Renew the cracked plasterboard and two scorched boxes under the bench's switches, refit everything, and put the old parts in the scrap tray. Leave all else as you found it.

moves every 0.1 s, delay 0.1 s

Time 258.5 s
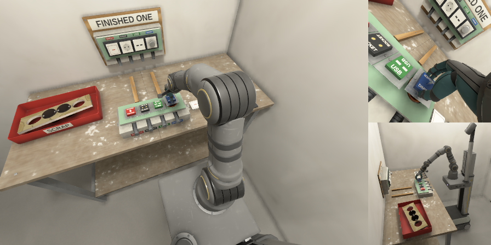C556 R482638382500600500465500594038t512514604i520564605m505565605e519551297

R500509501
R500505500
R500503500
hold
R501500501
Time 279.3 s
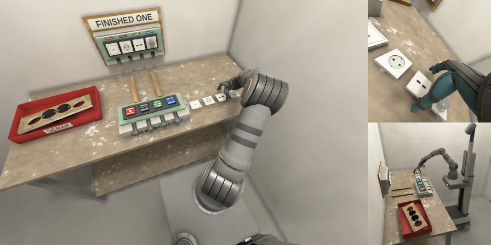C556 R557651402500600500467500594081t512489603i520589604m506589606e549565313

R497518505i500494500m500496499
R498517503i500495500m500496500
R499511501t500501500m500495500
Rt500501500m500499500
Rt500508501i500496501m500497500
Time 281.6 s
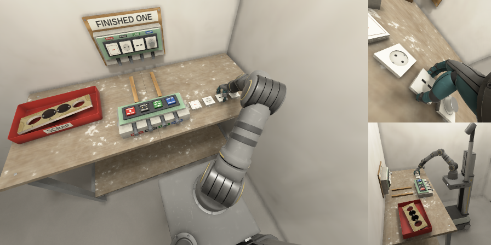C556 R556657404500600500467500594053t512507605i520572605m505573605e550568316

R492448498
R483443495
R468446491
R456454486
R445467483
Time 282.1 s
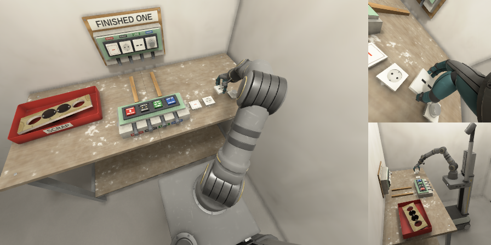C556 R549637402500600500467500594053t512507605i520572605m505573605e544560310

R439478482
R436489481
R435495481
R434499480
R434499480500499501500
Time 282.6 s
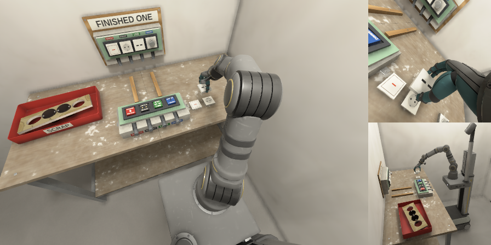C556 R524629394500600500467500594053t512507605i520572605m505573605e532551299

R434500480
R434500480t504538489i498479497
R434500480
R434499481
R434499481
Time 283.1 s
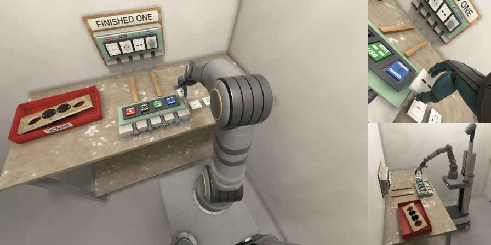C556 R499629386500600501466500594053t513507605i520572605m505572605e524549293

R435499481
R437500481
R442502483
R458509487
R475515493
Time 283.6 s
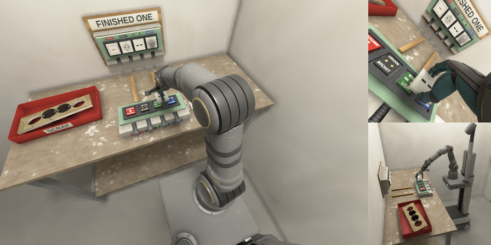C556 R472629378500600500466500594053t513507604i520572605m505572605e517549291

R490513497
R498508500
hold
hold
hold
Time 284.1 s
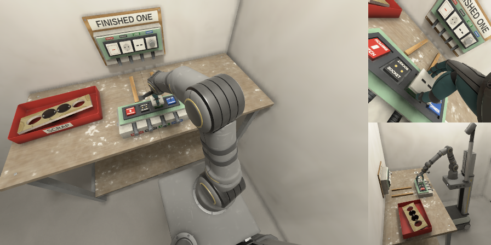C556 R465634376500600500466500594053t513507604i519572605m505572605e513550293

Rt502538490m500480495
hold
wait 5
R503504500503500503500
R504508498505500506500
R504510498506501507500
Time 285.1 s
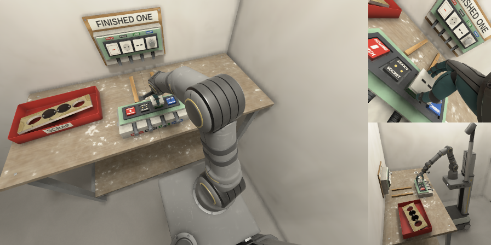C556 R466634376498600502466498594053t513507604i520572605m506572605e513550293

R503509498504501506500
R501507499
R501505501
R499503502
R497501503
